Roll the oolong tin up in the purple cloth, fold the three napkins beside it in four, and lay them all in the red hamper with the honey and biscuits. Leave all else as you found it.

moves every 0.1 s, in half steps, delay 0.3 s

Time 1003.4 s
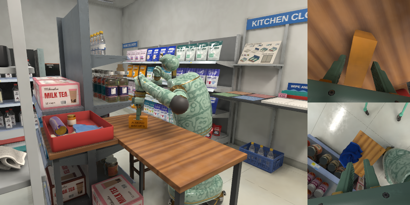C511 R505568711494599511599507490021e558547745 L478580516493600500496500400054e532547468

hold
L502498499500500500495
hold
L500500500500500500495
hold
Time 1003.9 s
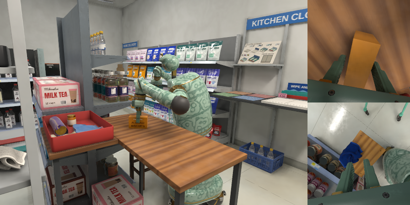C511 R505568711494599511599507490021e558547745 L478583516493600500496500400054e533547468

L502498499500500500496
L503498501
L501500502501500502495
L500500500
L500500500500500500495
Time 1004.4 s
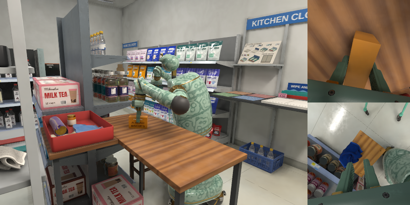C511 R505568711494599511599507490021e558547745 L478583516493600500496500400040e533547468

hold
hold
L502500499
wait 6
L496488500
L489476500
L487470501
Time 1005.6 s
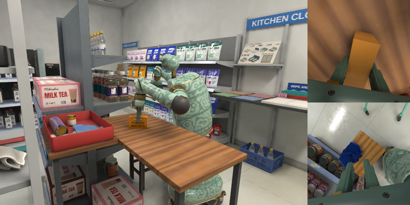C511 R505568711494599511599507490021e558547745 L478583516493600500496500400039e533547468

L484468502500502500500
L466468507501510502500
L444468511501520504500
L432470514501526504500
L430468513500526504500
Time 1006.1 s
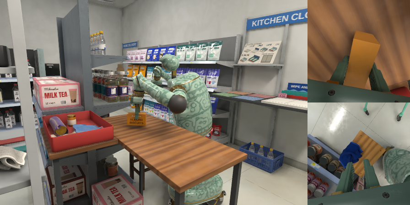C511 R505568711494599511599507490021e558547745 L475577517493600500495500400039e529546469

L430468513500524504500
L430468513500526504500
L430468513500526506500e447482523
L430470513500526506500
L419478513500526504500
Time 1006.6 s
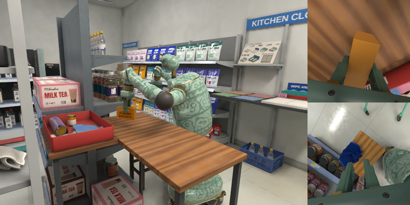C511 R505568711494599511599507490021e558547745 L456568520491600503472501404039e509542474

L406490512501528502500
L399498512501530502500
L397498513500530504500
L399496512500530506500
L397494511500530504500
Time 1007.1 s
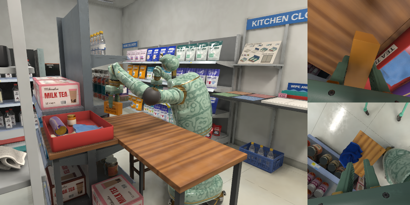C511 R505568711494599511599507490021e558548745 L433563524491599507448501414039e492539485

L397494511500530504500
L403496511500528504500
L429504507497520503500
L455510501494514502500
L469510497494510500500
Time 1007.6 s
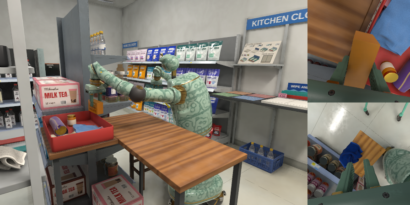C511 R505568711494599511599507490021e558548745 L406563528492599511427502432039e473538507

L473508498496508500500
L482504498
L495500498498502501500
hold
L501498497
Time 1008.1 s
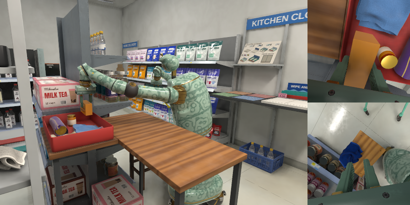C511 R505568711494599511599507490021e558548745 L396566529494599509419501441039e467536520

hold
hold
L500518500498500501500
L499540503497500499500
L498548501
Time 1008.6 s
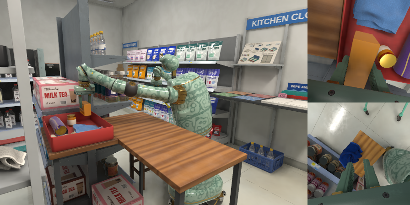C511 R505568711494599511599507490021e558548745 L395566528494599509419500442039e466536521

L500542500497500499500
L501532502497500499500
L500526500
L500520500499500498500
L502514499
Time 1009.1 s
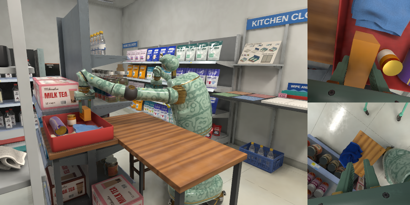C511 R505568711494599511599507490021e558548745 L394576529495600506419500442039e466543519

L503508501
L502506499
hold
hold
hold
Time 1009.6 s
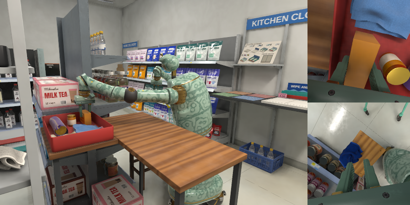C511 R505568711494599511599507490021e558548745 L394581529496600506419500442039e466545519

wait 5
L501500502500500500514
hold
L502498499
hold
L502496499
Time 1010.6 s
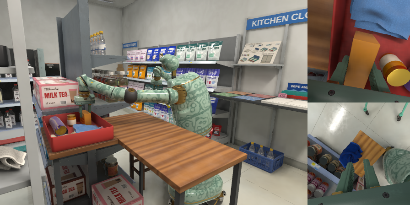C511 R505568711494599511599507490021e558548745 L394582529496600506419500442047e466545519

L502482499
L502466499
L504450499
L507438497501498502508
L519436499504488505500
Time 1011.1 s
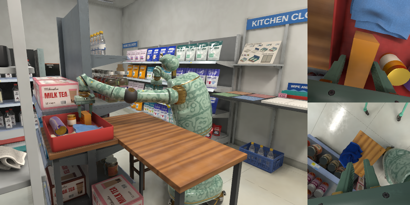C511 R505568711494599511599507490021e558548745 L394579528496600506419500442053e466543520

L534438499507478508509
L550446502510472509500
L559456502510472509504
L556470501507470506500
L549478498502468506504
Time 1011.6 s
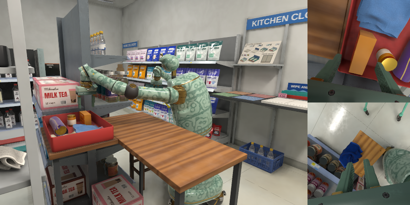C511 R505568711494599511599507490021e558548745 L398565528492599508424499435070e469538514

L542484496502468506500
L541486495500468504505
L541486495500468504500
L542486496500466504504
L541488495500466504500
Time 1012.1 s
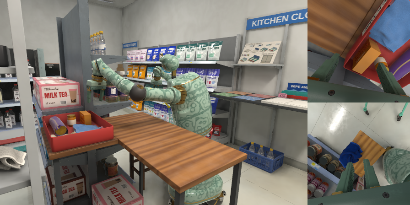C511 R505568711494599511599507490021e558548745 L411557528481598508446496416078e479538497

L538490493498468505505
L536490494498468505500
L536490492500468506504
L536490492500468506500
L533490491498468505505
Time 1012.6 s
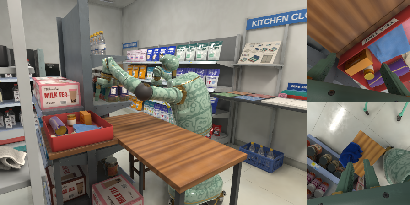C511 R505568711494599511599507490021e558548745 L422553526474597499477492403092e489534488

L531492492498468505500
L530494490498468505504
L528494489498468505500
L526494490498468507505
L523496489500468506500
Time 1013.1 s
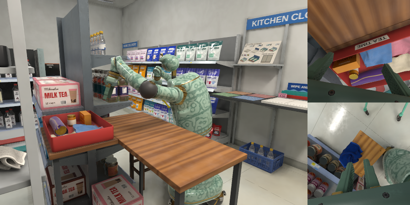C511 R505568711494599511599507490021e558548745 L430551524470595490505491401101e494531485

L523498487500470504500
L514498492499482503500
hold
hold
L500500500
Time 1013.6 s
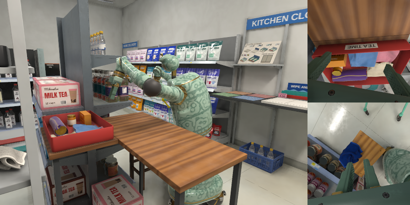C511 R505568711494599511599507490021e558548745 L437550521469593480534491407110e499528483

R502500499500500500529
hold
hold
R500498500
R500498500500500500530
